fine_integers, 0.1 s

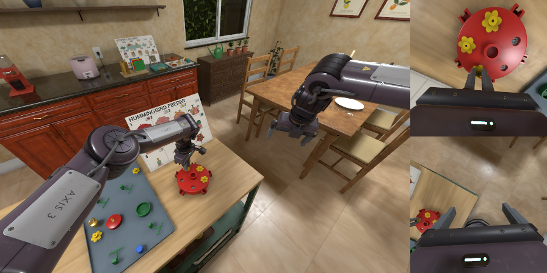R 549 -342 283, 27 -11 -96, -38 -92 -1, 110. L 622 50 58, 0 0 -100, -87 49 0, 13. Base. Camera 141 -9 678, 75 -5 -66, -7 -100 0
54910,-34173,28280,29973,-6013,4490,11000,62226,4989,5809,-15855,27082,44,1324,0,0,0

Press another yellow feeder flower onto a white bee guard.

54901,-34156,28289,29962,-6009,4491,11000,62193,4947,4514,-15845,27081,19,872,1,-4,0
